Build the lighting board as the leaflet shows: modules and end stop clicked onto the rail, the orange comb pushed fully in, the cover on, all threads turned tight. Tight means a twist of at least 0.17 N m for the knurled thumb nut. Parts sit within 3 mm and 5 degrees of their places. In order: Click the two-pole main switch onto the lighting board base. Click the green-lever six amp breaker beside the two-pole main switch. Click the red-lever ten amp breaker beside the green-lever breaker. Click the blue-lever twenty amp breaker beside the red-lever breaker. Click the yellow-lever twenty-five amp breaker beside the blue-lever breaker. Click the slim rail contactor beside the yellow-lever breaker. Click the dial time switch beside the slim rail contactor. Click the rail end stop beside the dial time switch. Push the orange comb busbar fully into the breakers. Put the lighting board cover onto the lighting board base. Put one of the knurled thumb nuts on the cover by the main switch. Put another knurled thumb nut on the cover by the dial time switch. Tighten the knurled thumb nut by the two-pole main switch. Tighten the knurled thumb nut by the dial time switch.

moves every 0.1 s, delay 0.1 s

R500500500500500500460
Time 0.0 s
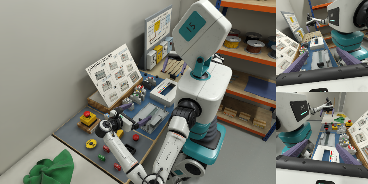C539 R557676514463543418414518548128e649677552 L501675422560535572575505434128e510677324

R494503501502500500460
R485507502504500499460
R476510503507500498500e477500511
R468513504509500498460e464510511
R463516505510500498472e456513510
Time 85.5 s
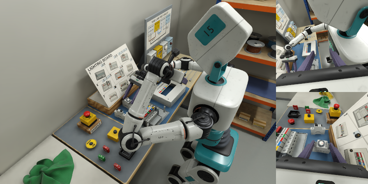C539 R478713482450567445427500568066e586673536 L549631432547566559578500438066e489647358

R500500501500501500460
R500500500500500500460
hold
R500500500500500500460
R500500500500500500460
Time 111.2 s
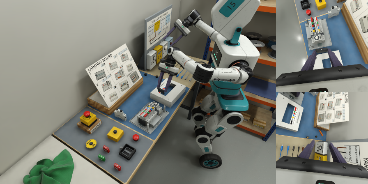C539 R556651582433574497435444552066e622633649 L536700487470588463425502566051e581631441

L489538475490496510500
L492530481493497508500e496512504
L495520487495498505500e497508504
L497510493497499503500e499503501
hold
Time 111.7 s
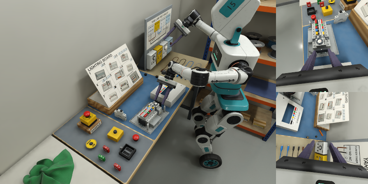C539 R556651582433574497435444551066e622633649 L532714478461578451421500562051e579637443

hold
hold
hold
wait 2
L496506496
L492513491501500499500
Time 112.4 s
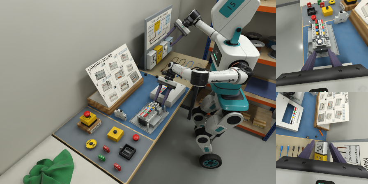C539 R556651582433574497435444551066e622633649 L532715477461578451421500562051e579637443

L492515491
L495513494
L497512497
L498513498
L499513499
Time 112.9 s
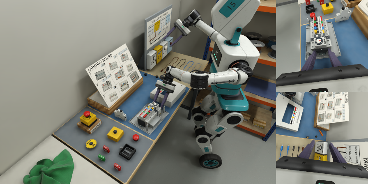C539 R556651582433574497435444552066e622633649 L529721475461578451421500562051e578640442

L500517498
L499517498
hold
hold
L500509499
L500502500503501498517
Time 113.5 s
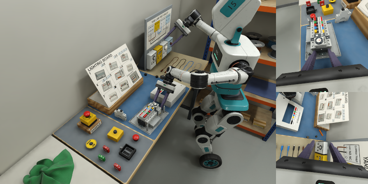C539 R556651582433574496435444552066e622633649 L529721475461577450421500562051e578641443

L500501500
hold
L500500500501500499500
hold
hold
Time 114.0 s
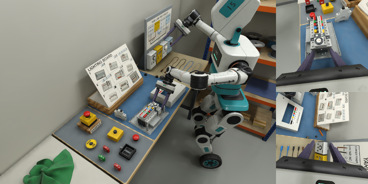C539 R556651582433574497435444551066e622633649 L529721475462579452421500562068e578641442

L500500501
hold
hold
L502490503
L504478505
L505467507
